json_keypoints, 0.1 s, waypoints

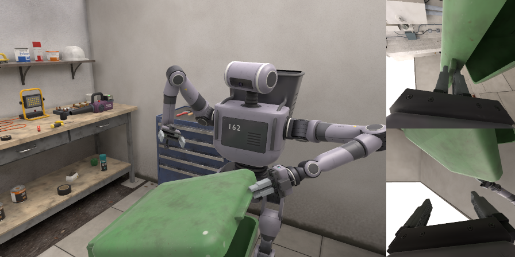R 348 -270 1099, 75 66 -5, -63 69 -36, 94. L 516 171 1055, 63 -71 -32, -3 38 -92, 15. Camera 1294 368 1522, -83 -47 -30, -49 87 1
{"right": {"points": [258.7, -349.4, 1105.0, 384.5, -309.0, 1119.5, 312.3, -230.6, 1079.0]}, "left": {"points": [440.6, 256.3, 1093.3, 515.5, 177.8, 1039.2, 516.7, 164.5, 1071.5]}}

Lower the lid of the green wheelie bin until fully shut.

{"right": {"points": [258.1, -347.5, 1104.3, 384.4, -308.8, 1119.0, 313.2, -229.3, 1078.8]}, "left": {"points": [444.4, 287.1, 1011.3, 514.5, 197.8, 968.6, 515.4, 189.2, 1002.1]}}
